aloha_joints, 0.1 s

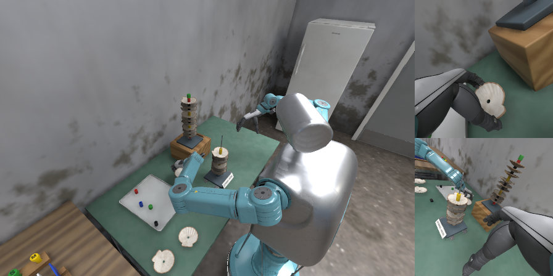R joints 105 81 -87 122 106 -57 11, 431 -254 266, -17 25 -95, 83 55 0, 96, tips 15 -13 123, 24 106 124, 7 106 125. L joints 79 27 -91 86 33 -68 92, 616 125 51, 5 -11 -99, -95 -31 -2, 85, tips 15 2 124, 24 -98 125, 6 -97 125. Torso joints 248. Base. Camera 5 625 930, 51 -60 -61, -74 -67 4
[1.381, 0.476, -1.581, 1.504, 0.575, -1.195, 1.614, 0.88, 0.015, 0.002, 0.124, 0.024, -0.098, 0.125, 0.006, -0.097, 0.125, 1.836, 1.414, -1.517, 2.130, 1.850, -1.000, 0.191, 1.00, 0.015, -0.013, 0.123, 0.024, 0.106, 0.124, 0.007, 0.106, 0.125, 0.248, 0.000, 0.000, 0.000]

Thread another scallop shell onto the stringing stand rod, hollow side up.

[1.443, 0.597, -1.543, 1.681, 0.670, -1.214, 1.512, 0.73, 0.016, -0.014, 0.126, 0.023, -0.088, 0.126, 0.006, -0.093, 0.125, 1.835, 1.413, -1.518, 2.129, 1.849, -0.998, 0.190, 1.00, 0.015, -0.012, 0.123, 0.024, 0.106, 0.124, 0.006, 0.106, 0.125, 0.249, 0.000, 0.000, 0.000]
